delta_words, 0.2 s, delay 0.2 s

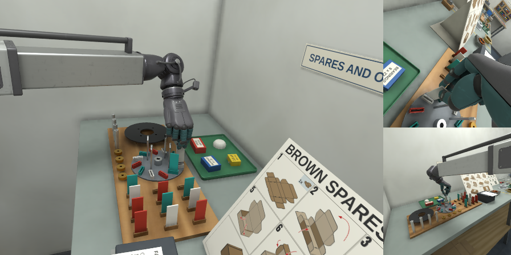R 3 378 665, -1 100 3, 38 3 -93, 0, tips 15 40 122, 24 54 121, 7 52 123, -8 28 64, -17 31 56. Base. Camera 1335, 4 43 90, 100 -9 0

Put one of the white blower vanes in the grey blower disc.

R down 4 away 3 tipnear 1 ccw 3t501513495i499496499m498491495r500500499l501500500 B500500500
